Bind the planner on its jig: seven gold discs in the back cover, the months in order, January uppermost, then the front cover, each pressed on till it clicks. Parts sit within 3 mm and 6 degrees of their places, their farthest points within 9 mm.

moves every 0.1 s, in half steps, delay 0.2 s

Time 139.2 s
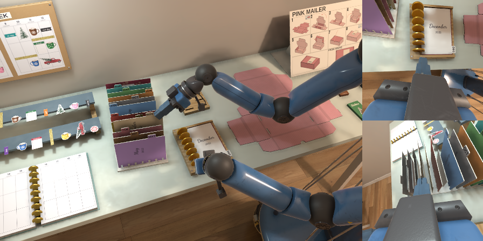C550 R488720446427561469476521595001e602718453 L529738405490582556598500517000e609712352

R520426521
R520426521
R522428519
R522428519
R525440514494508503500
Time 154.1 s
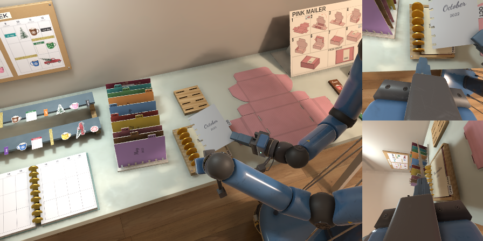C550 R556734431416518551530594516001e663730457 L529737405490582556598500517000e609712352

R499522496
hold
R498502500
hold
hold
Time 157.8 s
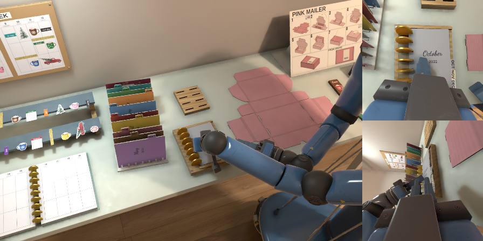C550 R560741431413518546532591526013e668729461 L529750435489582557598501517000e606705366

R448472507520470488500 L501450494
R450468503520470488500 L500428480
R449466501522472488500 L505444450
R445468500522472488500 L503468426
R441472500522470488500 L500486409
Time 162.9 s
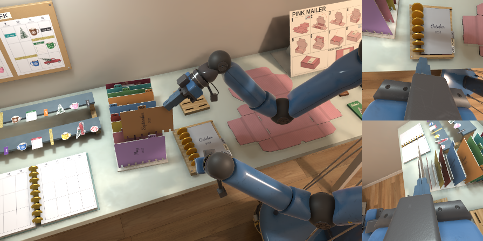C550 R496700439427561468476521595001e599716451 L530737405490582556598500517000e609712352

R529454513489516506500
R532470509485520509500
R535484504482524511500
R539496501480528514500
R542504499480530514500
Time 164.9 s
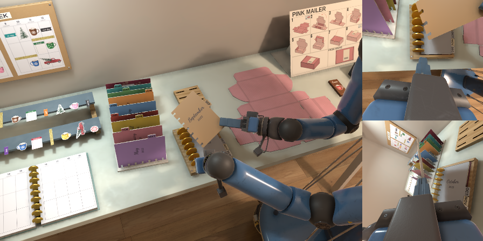C550 R546720435408520534536580549001e666730454 L530737405490582556598500517000e609712352

R538544487474526515500
R534542486474524515500
R528542485476520512500
R520538486477516510500
R513532492483512507500
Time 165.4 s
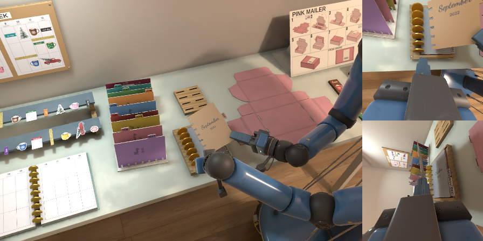C550 R556732431415518550532592521001e662731456 L530737405490582556598500517000e609712352

R505526495490506504500
R499518496
R498510498
R500502500500500498500
R500500500
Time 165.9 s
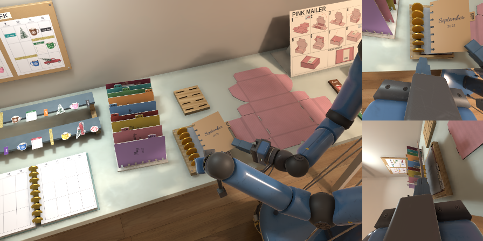C550 R557738429418520553530595511001e661731455 L530737405490582556598500517000e609712352

hold
R498500500 L501500504
R491510497 L501500526
R483520493 L501502553
R476518492 L501502577
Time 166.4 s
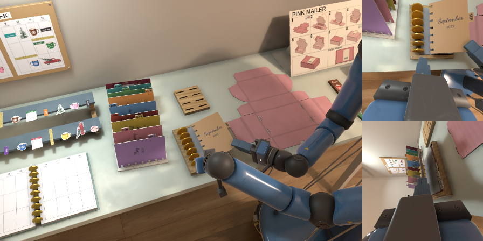C550 R556740429418521553531594511001e660731455 L530737407490582556598500517000e609712353

R476512492 L501502589
R478506492 L501510587
R483502493 L497518578
R489500496 L494526558
L490530536
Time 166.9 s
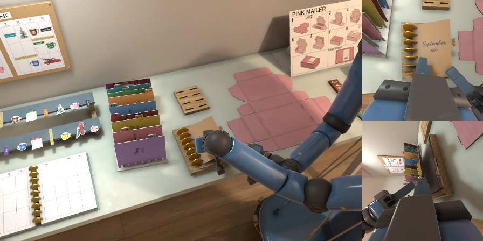C550 R550743427418520553531595511001e656732450 L530740429491582556598500517000e607707364

L493520516
hold
hold
hold
hold
L500512502
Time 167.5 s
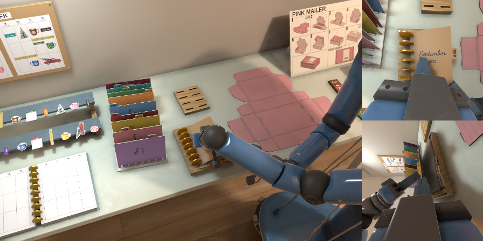C550 R550743426418520553531594511001e656732450 L528744434490582556598500517000e605705366

R500500500500500500512 L498522502
L500516502
hold
hold
hold
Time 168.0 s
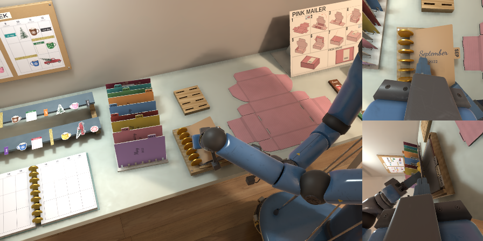C550 R550743427418520553531595511001e656732450 L528746434490582556598500517000e605705366

hold
R502500500 L500502500
R511508502502500502500 L502506500
R519516507 L502510500
R528516511502500502500 L502514500
R537510514502500502500 L502518502
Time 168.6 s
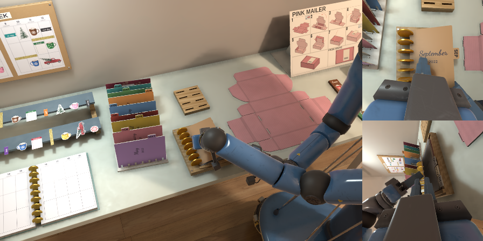C550 R551744427418519553530595512013e657732452 L528747434490582556598500517000e606705366

R541500515 L502522502
R537492516502498500500 L501522504
R524488522505494493500 L499528506
R505486530508488486500 L499534506
R484484537509482482500 L499536506
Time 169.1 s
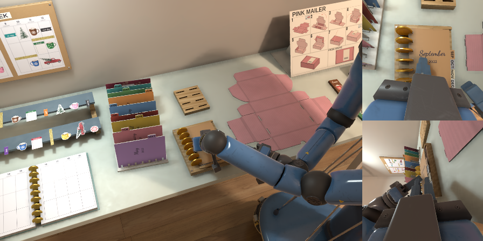C550 R561744430417518552530594515013e664730460 L529750434490582557598500517000e606705366

R470482540512476478500 L499532506
R459480544514474475500 L501510504
R451478547516474477500 L500482502
R446476550519474480500 L501450494
R446472550521474482500 L500428480
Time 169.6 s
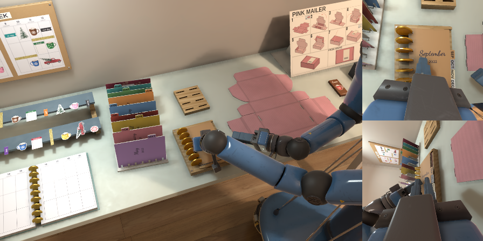C550 R555739441412530538543585532013e676727458 L529750435490582556598500517000e606705367

R440468551522476486500 L503444451
R434470554523476490500 L503468426
R429474557523474490500 L500488409
R425476560523472490500 L501496402
R423474560523470492500 L503498414
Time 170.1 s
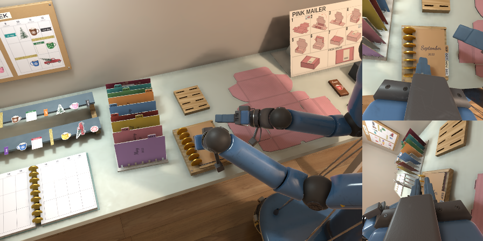C550 R539732456410536524543570558013e667731445 L529737422490582556598500518000e607709359

R425474558521468494500 L502498433
R427476558519466495500 L501498461
R427478560519466493500
R427480558519466493500
R429480557517466493500
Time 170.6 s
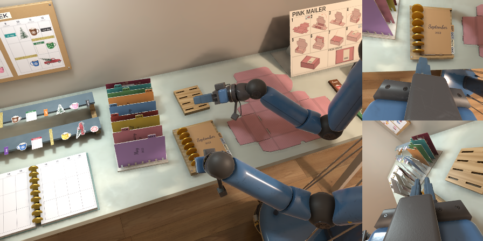C550 R518725472408539504526554580013e640731448 L530736405490582556598500517000e609712352

R432482555517468491500 L500500500
R436486550517468491500
R439490547519468491500
R445490544518468489500
R450492539518470489500
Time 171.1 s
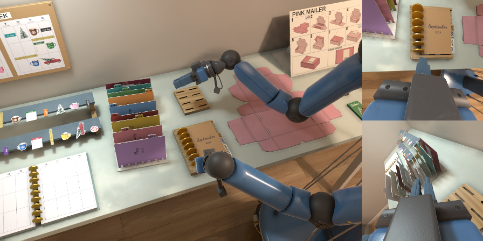C550 R499721487414547482502538592013e613722465 L529736405490582556598500517000e609712352

R455496534520470488500
R462500527519474491500
R471502517515480493500
R479508506507490495500
R486508498
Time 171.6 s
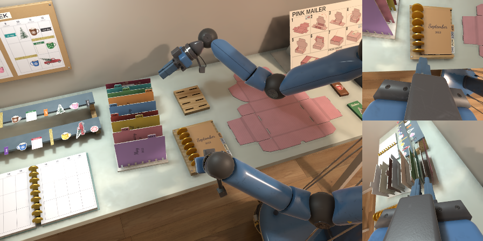C550 R486720497425559469479523595013e595706477 L529736405490582556598500517000e609712352

R493506497500500500500
hold
hold
R489508494
R476520488
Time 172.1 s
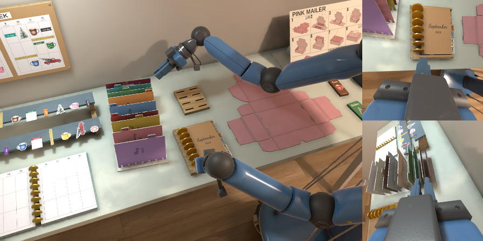C550 R483721497427561468476521595013e593704477 L529736405490582556598500517000e609712352

R465528484
R462532482
R467530484
R471522487
R484512493
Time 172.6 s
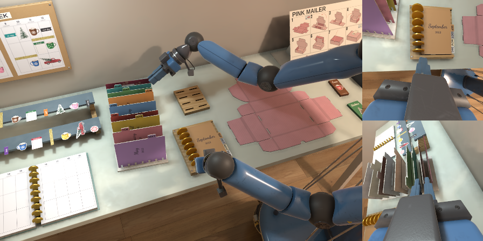C550 R475728493427561468476521595013e588700476 L529736405490582556598500517000e609712352

R496502499
hold
R502500500500500500487
hold
hold
R500498500
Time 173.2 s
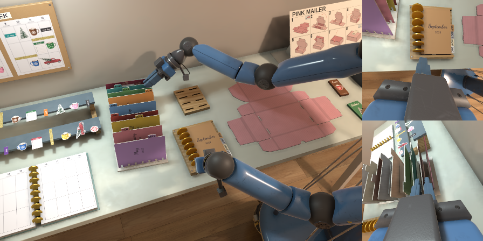C550 R472730492427561468476521595013e587699476 L530736405490582556598500517000e609712352

hold
hold
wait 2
R505484503
R510466508
R515448514
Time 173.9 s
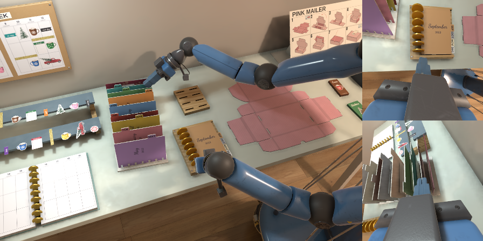C550 R473730492427561468476521595001e587699476 L529736405490582556598500517000e609712352

R519436517
R522428521
R522426521
R520426521
R520426521
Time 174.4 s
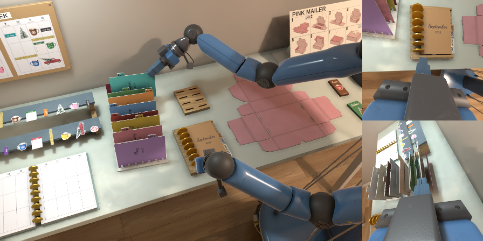C550 R477714496427561468476521595001e588698479 L529736405490582556598500517000e609712352

R520424521
R524428518500502500500
R528442507494508503500
R531458492489516506500
R537476477485522509500
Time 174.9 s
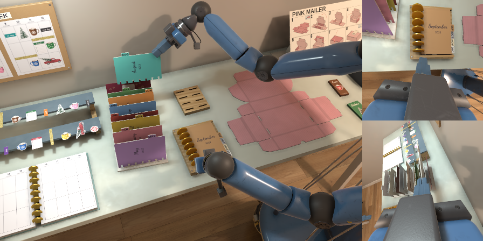C550 R483694502427561469478521595001e588695483 L529736405490582556598500517000e609712352

R541488468482526511500
R546500459480528514500
R548508451480530514500
R553516444480530514500
R557520441480528514500
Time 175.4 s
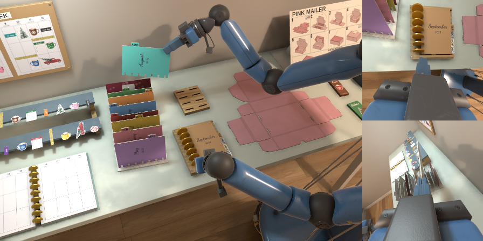C550 R494690494415549479497535594001e601712473 L529736405490582556598500517000e609712352

R558526437480528514500
R560530435480530514500
R561534432480530514500
R563538430480528514500
R563540432480528514500
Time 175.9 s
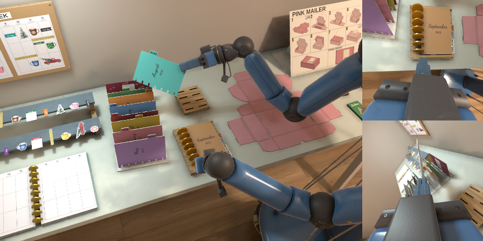C550 R510697477406535497518553583001e626728454 L529736405490582556598500517000e609712352

R564540434480530512500
R564544434480530512500
R564546434478528512500
R564548434477526510500
R564548436477524510500
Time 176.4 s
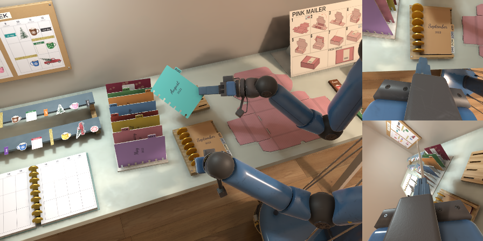C550 R528709458405525518531570564001e657732445 L530736405490582556598500517000e609712352

R561548441475524510500
R559550443474524513500
R556550448476526514500
R552548452478528514500
R545544456478528514500
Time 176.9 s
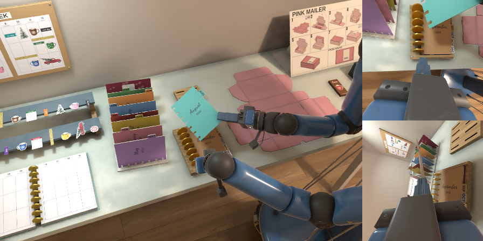C550 R545723441409522535535585538001e669730454 L530736405490582556598500517000e609712352

R540542460480526514500
R531540470483522509500
R522536478485518505500
R510530486490512502500
R501522496
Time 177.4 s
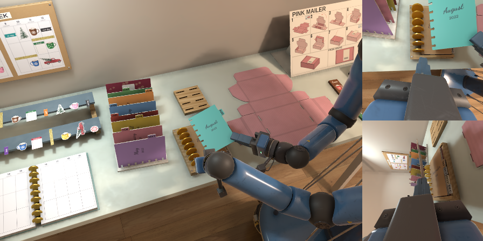C550 R556734430416519551531594515001e662731456 L529736405490582556598500517000e609712352

R498510500
R498502500
hold
hold
R491510495 L501500526
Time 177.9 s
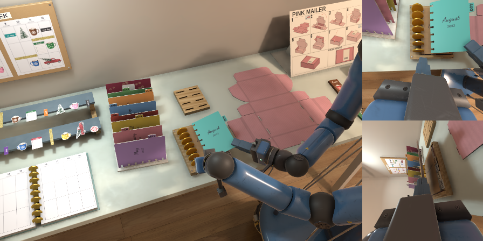C550 R557738429418520553531595511001e661731455 L530736405490582556598500517000e609712352

R484520491 L501502555
R478520492500498500500 L504504579
R476512492 L501504589
R478506492 L499510587
R483502493 L497516578
